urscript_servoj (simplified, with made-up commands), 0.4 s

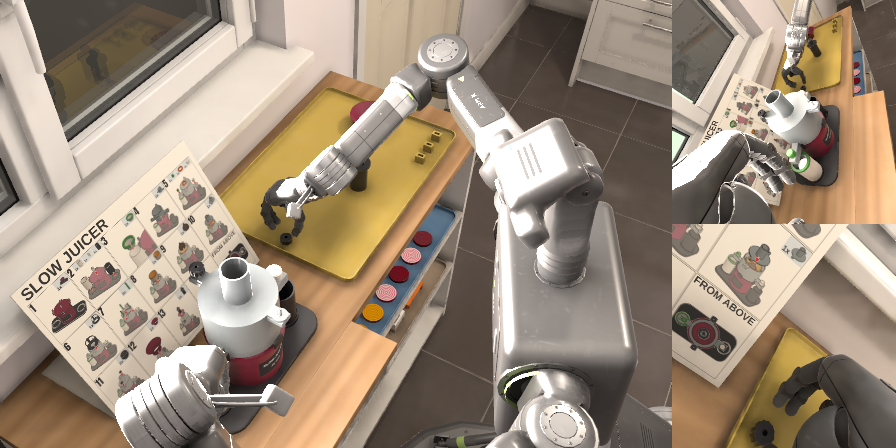R joints 116 63 -123 119 51 -68 90, 491 -313 855, 0 0 -100, 92 -39 0, 34, tips 15 22 124, 24 71 126, 6 72 125, -10 40 66, -21 39 60. L joints 102 49 -48 81 114 -107 -32, 461 260 1154, 0 -1 -100, -20 98 0, 32, tips 15 -23 124, 24 -70 125, 6 -70 125, -10 -40 66, -22 -39 59. Torso joints 221. Base. Camera 261 667 1957, 8 -67 -74, -99 -13 0
right: servoj([2.0220, 1.0979, -2.1391, 2.0786, 0.8949, -1.1872, 1.5756])
right: rq_move(163)
right: set_thumb([0.015, 0.022, 0.124])
right: set_index([0.024, 0.071, 0.126])
right: set_middle([0.006, 0.072, 0.125])
right: set_ring([-0.010, 0.040, 0.066])
right: set_little([-0.021, 0.039, 0.060])
left: servoj([1.7780, 0.8581, -0.8342, 1.4218, 1.9842, -1.8640, -0.5498])
left: rq_move(171)
left: set_thumb([0.015, -0.023, 0.124])
left: set_index([0.024, -0.070, 0.125])
left: set_middle([0.006, -0.070, 0.125])
left: set_ring([-0.010, -0.040, 0.066])
left: set_little([-0.022, -0.039, 0.059])
set_torso([0.221])
set_base([0.000, 0.000, 0.0000])

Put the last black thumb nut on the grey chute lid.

right: servoj([1.9354, 1.0883, -2.1518, 2.0652, 0.7981, -1.1473, 1.6388])
right: rq_move(143)
right: set_thumb([0.015, 0.018, 0.124])
right: set_index([0.024, 0.075, 0.126])
right: set_middle([0.006, 0.076, 0.125])
left: rq_move(170)
left: set_little([-0.021, -0.039, 0.059])
set_base([0.000, 0.000, 0.0002])
